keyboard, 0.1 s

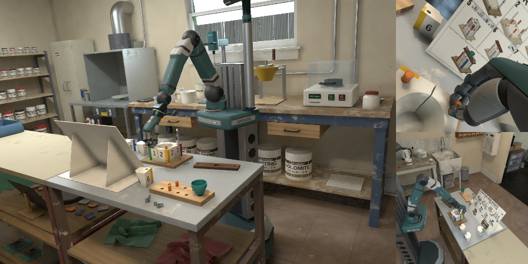R -260 431 1454, -1 100 2, -68 0 -73, 4, tips 15 36 124, 24 54 125, 7 56 125. Base. Camera 1346, -2 26 97, 100 8 0

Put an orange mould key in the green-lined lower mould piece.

> x3 thumb 1 -3 1 middle 0 2 1
